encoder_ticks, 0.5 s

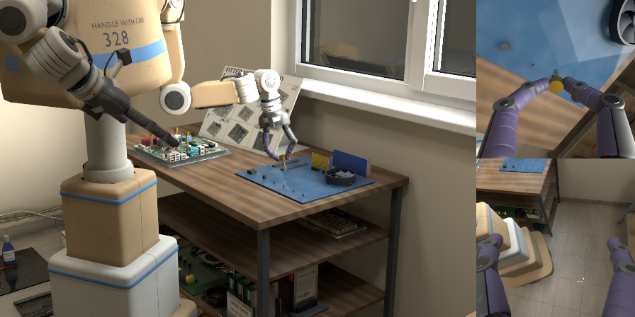R joints 24 90 -24 117 -52 34 153, 324 -312 369, 19 74 -65, 93 -35 -12, 126, tips 0 -74 146, 0 74 147. L joints -1 -1 26 107 27 -93 135, 309 443 97, 20 7 -98, 97 13 21, 12, tips 0 15 145, 0 -13 146. Torso joints 627. Base. Camera 921 -1224 651, -39 87 -30, 91 41 -1
2318,3070,1776,3385,1460,2436,3790,126,0,-74,146,0,74,147,2034,2035,2339,3261,2356,993,3587,12,0,15,145,0,-13,146,627,0,0,2048

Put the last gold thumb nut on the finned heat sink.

2319,3069,1777,3384,1458,2435,3790,126,0,-74,146,0,74,147,1949,1971,2486,3376,2417,999,3619,0,0,1,139,0,7,136,627,0,0,2048
